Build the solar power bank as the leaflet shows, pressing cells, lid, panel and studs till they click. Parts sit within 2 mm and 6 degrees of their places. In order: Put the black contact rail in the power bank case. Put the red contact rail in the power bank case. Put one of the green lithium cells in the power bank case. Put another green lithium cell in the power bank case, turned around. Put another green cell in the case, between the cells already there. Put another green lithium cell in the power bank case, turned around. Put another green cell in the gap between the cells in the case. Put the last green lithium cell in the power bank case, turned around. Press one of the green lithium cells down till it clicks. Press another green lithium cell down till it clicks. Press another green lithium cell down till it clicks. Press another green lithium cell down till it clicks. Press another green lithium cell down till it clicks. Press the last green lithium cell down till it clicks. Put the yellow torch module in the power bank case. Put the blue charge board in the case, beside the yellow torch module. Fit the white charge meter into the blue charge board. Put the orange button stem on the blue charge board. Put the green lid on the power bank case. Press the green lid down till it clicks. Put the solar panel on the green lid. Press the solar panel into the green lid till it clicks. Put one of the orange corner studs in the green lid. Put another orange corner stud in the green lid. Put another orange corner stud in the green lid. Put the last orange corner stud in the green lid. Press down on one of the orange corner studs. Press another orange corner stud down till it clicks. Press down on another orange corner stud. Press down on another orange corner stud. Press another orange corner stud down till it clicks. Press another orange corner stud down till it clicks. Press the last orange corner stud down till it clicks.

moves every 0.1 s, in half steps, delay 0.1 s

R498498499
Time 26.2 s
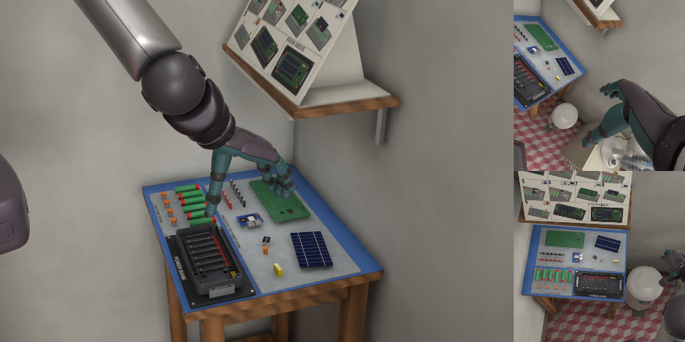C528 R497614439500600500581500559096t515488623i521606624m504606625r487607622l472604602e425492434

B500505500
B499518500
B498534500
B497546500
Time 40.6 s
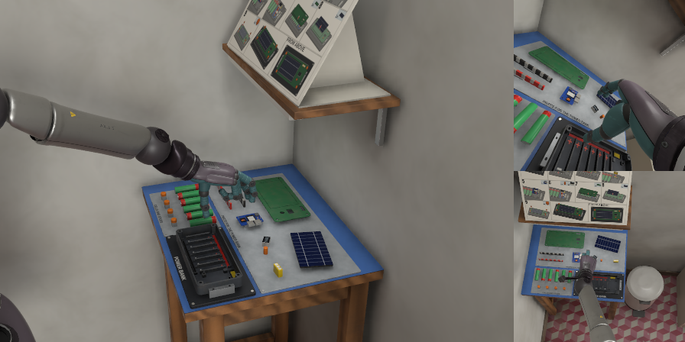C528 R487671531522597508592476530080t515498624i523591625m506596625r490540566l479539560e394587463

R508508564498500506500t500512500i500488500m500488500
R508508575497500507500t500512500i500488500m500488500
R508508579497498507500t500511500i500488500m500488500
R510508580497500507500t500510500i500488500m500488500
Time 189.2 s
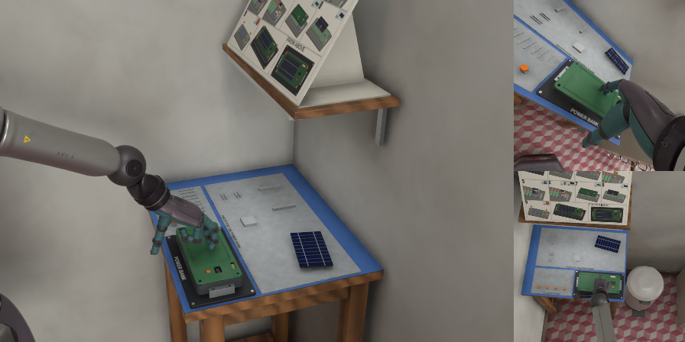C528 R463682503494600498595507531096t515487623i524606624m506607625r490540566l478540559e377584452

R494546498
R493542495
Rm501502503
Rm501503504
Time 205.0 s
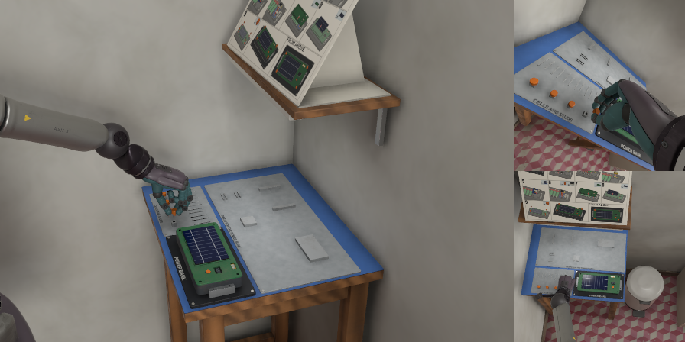C528 R456681543505600502594495532007t515534625i524556625m506556625r491541561l479540555e365592484

R572478389500492500500
R577492383500490500500
R578498381500490500500
R580498380500490500500i499498500m500496498r499501499l500500499
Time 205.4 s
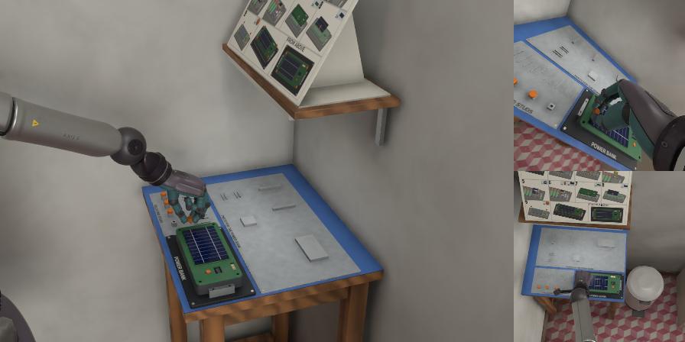C528 R467678526504600502593495537007t515534625i524556625m506556625r491541561l479540555e373587471

R578498379500490500500t500506498
R580496380501490498500r500500499
R578498379501490498500m500496498r500500499
R577500383501490498500
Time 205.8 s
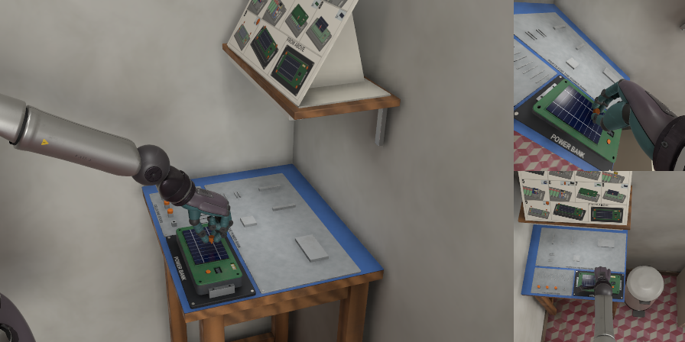C528 R480678507504600502591496542006t515535624i524556625m506556625r490542560l479540554e382585463

R571504391500492500500m500495498
R555512415498494499500t500507498r500501499l500501499
R537518442499496497500
R519514469r500500499
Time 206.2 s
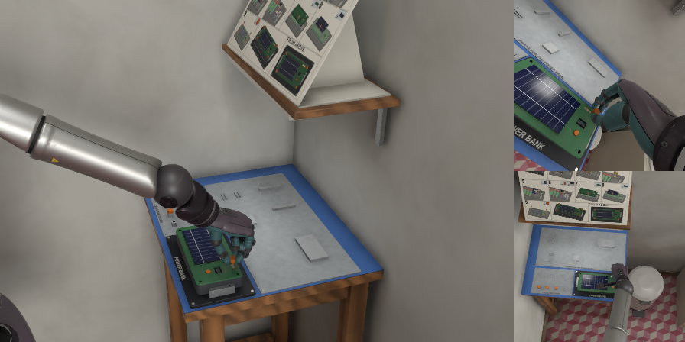C528 R492679490504600502588495546006t515535624i524556625m506556625r490542558l478541553e391586461

R509508484
R500502494500498500500
R499500497
hold
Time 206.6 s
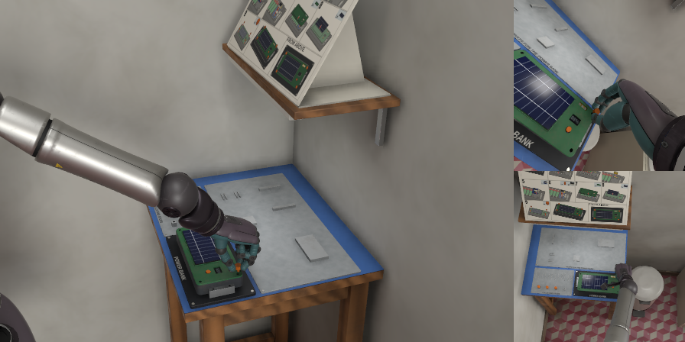C528 R493680488505600502588495547006t515535624i524556625m506556625r490542558l478541553e392586461

hold
R499504497
R499510497502500501500
R499514497
R498512499
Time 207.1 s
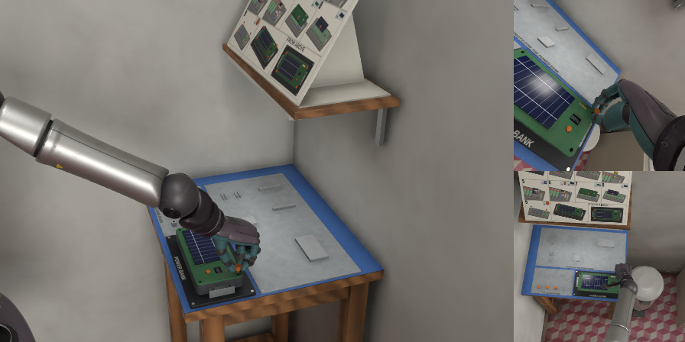C528 R493681488504600502588495547006t515535624i524556625m506556625r490542558l478541553e393586461

hold
R498502499
hold
hold
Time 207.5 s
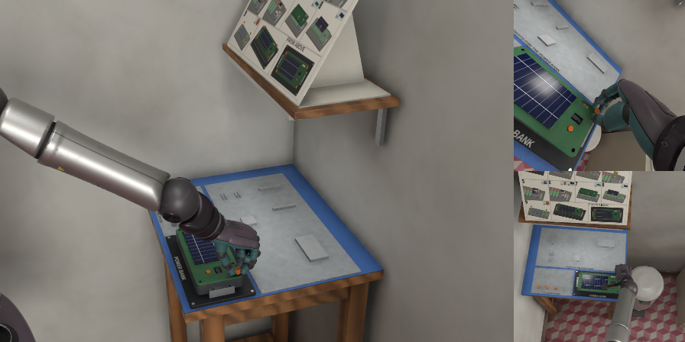C528 R493683488504600503588495547006t515535624i524556625m506556625r490542558l478541553e394586461

Rt499504499i500499500m500497499
Rt499500500i500499500m500499500
Rt500498500i500502500m500502500
Rt500496500i500505500m500504500
Rt500492500i500510500m500510500r500500502l500500501
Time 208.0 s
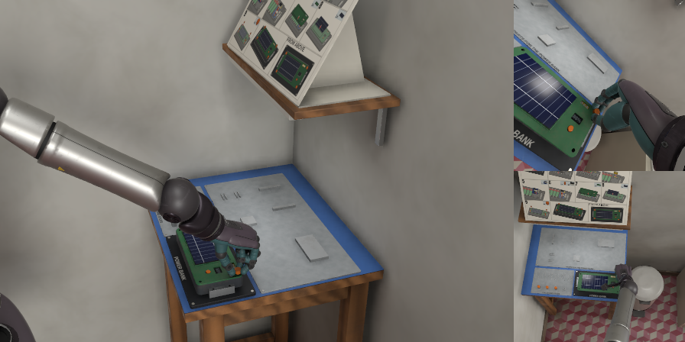C528 R493683488504600503588495547009t515533624i524557626m506557626r490542558l478541553e394586461

Rm500509500r500498503
Rm500505500r500497504l501497503
Rt500497500i500501500r500498504l501498504
R499498497r500500502l500499502
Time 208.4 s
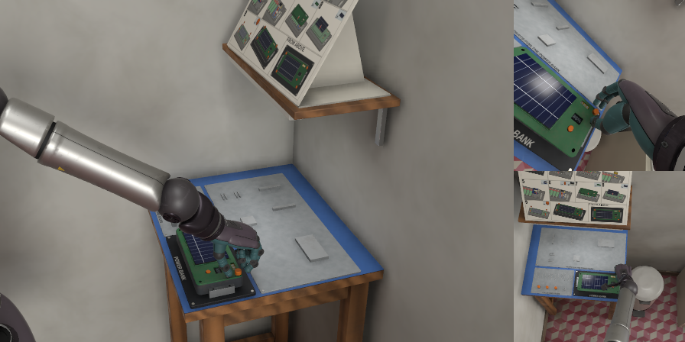C528 R493683488504600503588495547025t515527624i524566626m507566626r490540561l478540554e394586461

R499494497t500498500r500500502l500500502
R497484501r500500502l500500502
R492470508500502500500t500502500
R479466530t500503500r500501501l500500502
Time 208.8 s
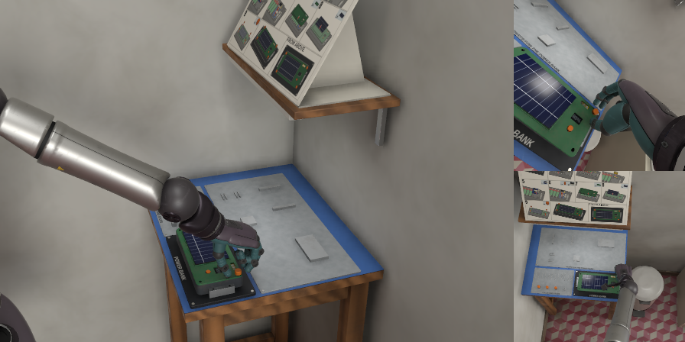C528 R493682488504600503588495547026t515525624i524566626m507566626r490539564l478539558e393586461

R459474563500506500500r500501501
R440486592500506500500
R430492612500508500500e452498517
R425496618500508500500e454500527
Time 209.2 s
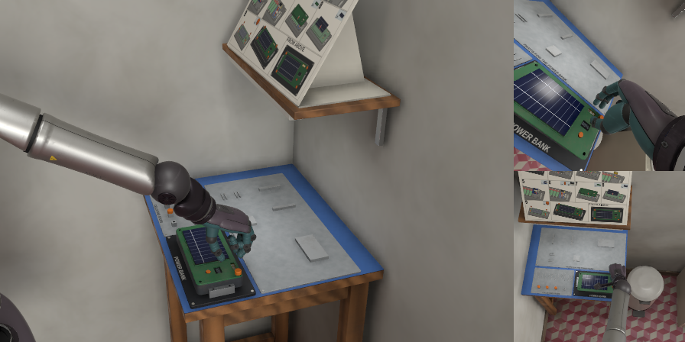C528 R488678496504600503589495545024t515527624i524566626m507566626r490540566l478539559e387585461

R422498621500510500500
R422498621500510500500
R422498621500510500500
R423498622500508500500
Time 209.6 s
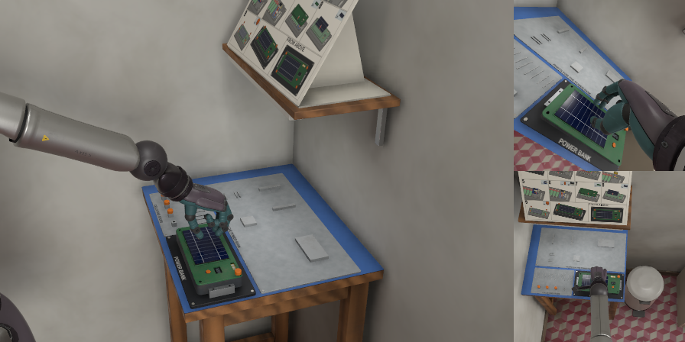C528 R476678516504600502591496541023t515528624i524566626m507566626r490540566l478539560e380586466

R422498621501508498500
R422498621501510498500
R422498621500510500500
R426510615500508500500e444538577
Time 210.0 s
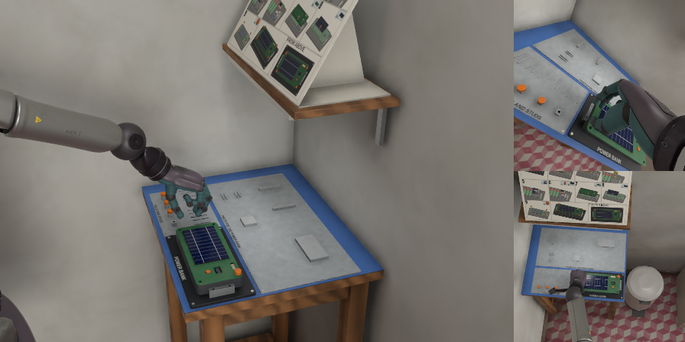C528 R463678536504600501593495536023t515528624i524566626m507566626r490540566l478539560e372588475

R434530602502508501500
R449546576
R467550547
R485540520
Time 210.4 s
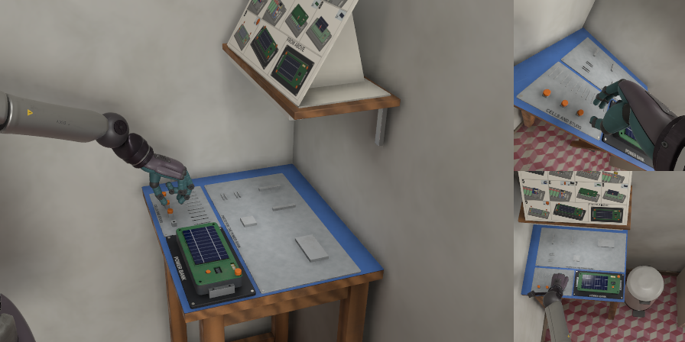C528 R452681554504600501595495532023t515528624i524566626m507566626r490540566l478539560e364595488

hold
R498510499500500500500
hold
hold
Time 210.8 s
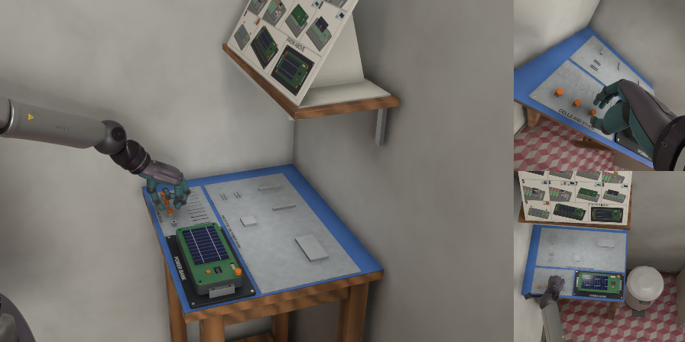C528 R450686557504600502595495531023t515528624i524566626m507566626r490540566l478539560e363597492

hold
hold
hold
R501496498
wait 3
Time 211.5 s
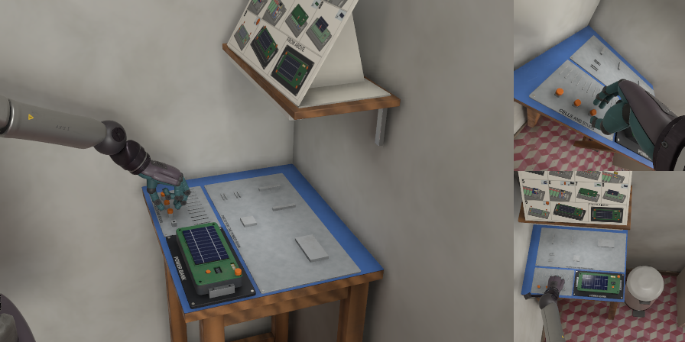C528 R450686557504600501595495531023t515528624i524566626m507566626r490540566l478539560e363597492

R499504497
R499512497
R499518497
R501518498
hold
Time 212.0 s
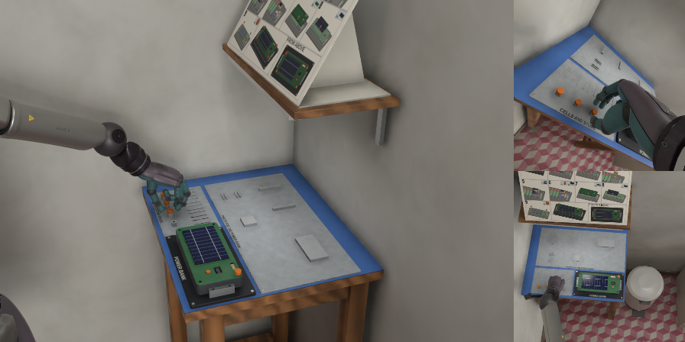C528 R450688557504600501595495531023t515528624i524566626m507566626r490540566l478539560e363598493

hold
hold
hold
Rt500505500i500494500m500494500
hold
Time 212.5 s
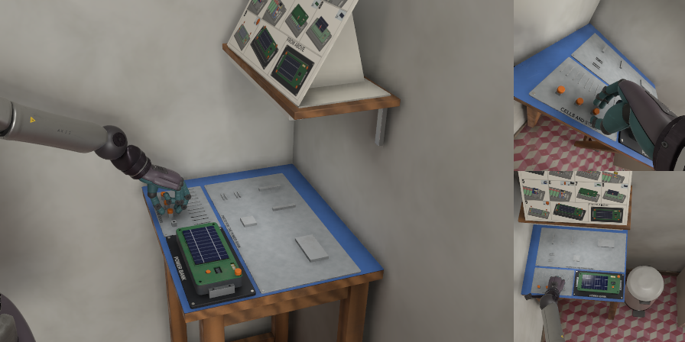C528 R450690557504600501595495531023t515528624i524566626m507566626r490540566l478539560e363598494

Ri500494500m500494500
Rt500504500i500493499m500494499
Rt500504500i500494499m500494499
Rt500504500i500494500m500494500
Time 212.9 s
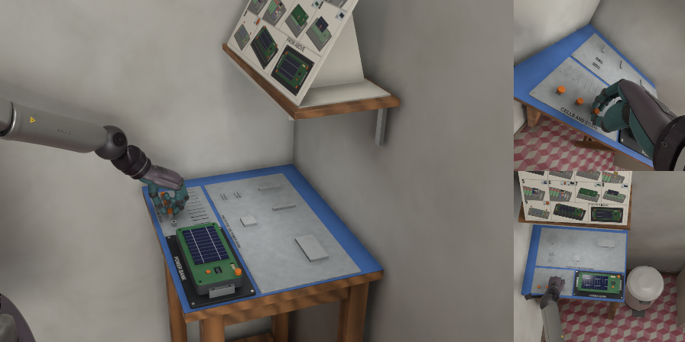C528 R450690557504600501595495531010t515533624i524558626m507559626r490540566l478539560e363598494

Rt500502500i499499500m500499500
Rt501506498i499498499m499498498r500500498l501500498
Rt501508497i499498498m499497497r500500497
R499496497t501509497i499495498m500495498r500500497l501501497
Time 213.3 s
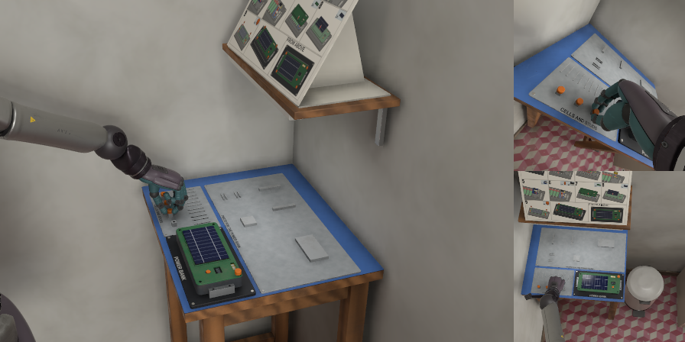C528 R450690557504600501595495531007t515534625i524556626m506557626r490540565l479539559e363598494

R499488497t500508498r500500497
R500466494r500500497l500500498
R504442486r500500497l500500498
R512428460500496500500
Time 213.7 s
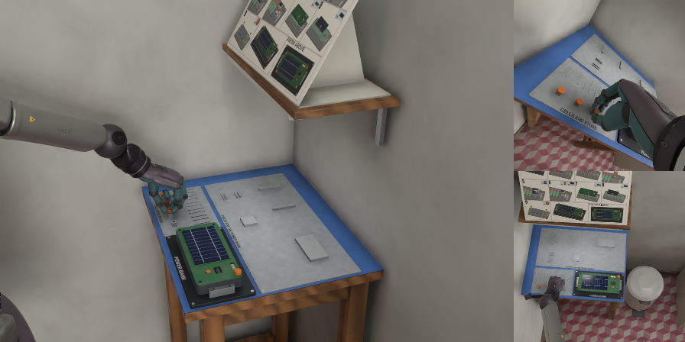C528 R450688557504600501595495531006t515535624i524555625m507556626r490540562l479540556e363598493

R521428429500492500500i499496499r500501498l500501498
R531450398500486500500
R537474379500484500500
R541490370500482500500r499501498l500501499
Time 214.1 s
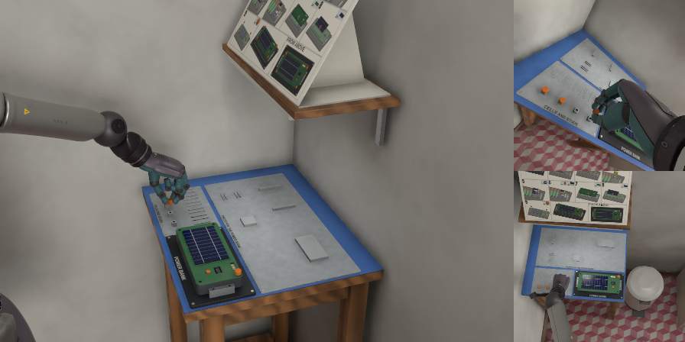C528 R453677548505600501594495535006t515534624i524555625m507556626r490541559l479540553e365591481

R543498366500482500500
R543498366500482500500
R543500364500482500500
R543498366500482500500
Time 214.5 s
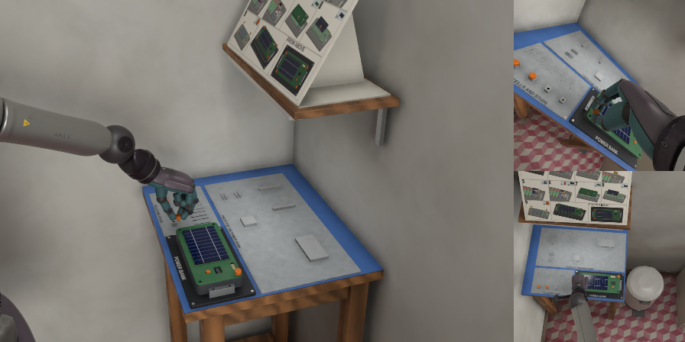C528 R460676526504600502590495544006t515534624i524555626m507556626r490542557l478541552e373585462

R543498364500482500500
R543498366500482500500
R542500368498484499500
R538504377498484499500
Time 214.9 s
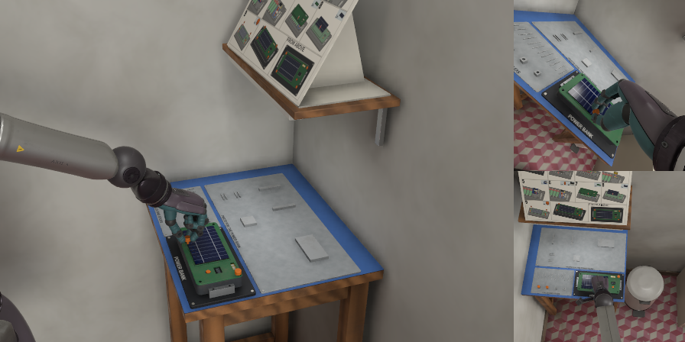C528 R468676502503600503584496554006t515534624i524555626m507556626r490542557l478541552e376584445

R533510388498484499500
R527514414501488498500e504500569
R520520441501490498500
R513518469
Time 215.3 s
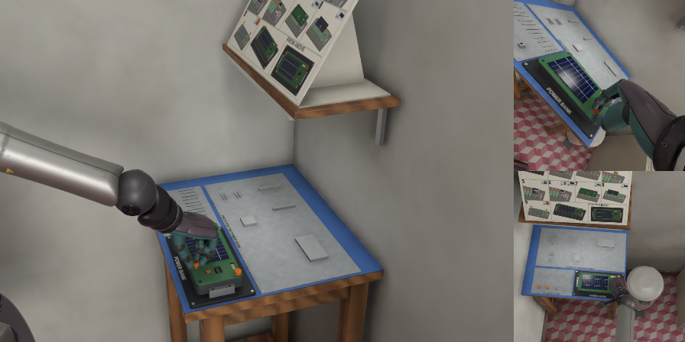C528 R473678484503600503580496560006t515534624i524555626m507556626r490542557l478541552e377584453

hold
hold
hold
hold
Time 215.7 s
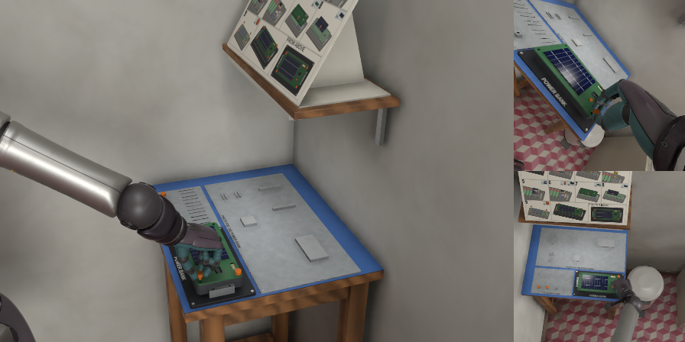C528 R475680482504600503578496562006t515534624i524555626m507556626r490542557l478541552e378584458

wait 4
R498500499
hold
hold
hold
R500504500
R500510500502500501500
R500514500
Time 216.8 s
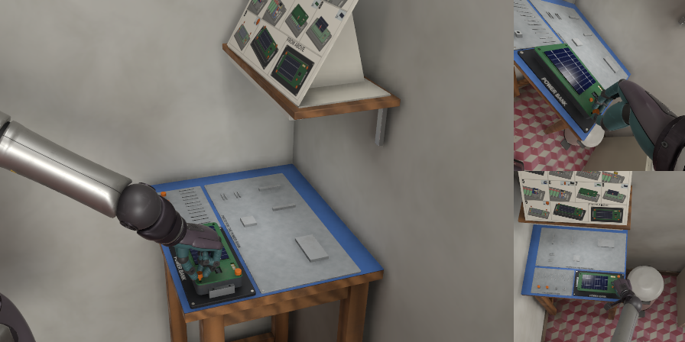C528 R475680482504600503579496562006t515534624i524555626m507556626r490542557l478541552e378584459

R499514497
hold
hold
hold
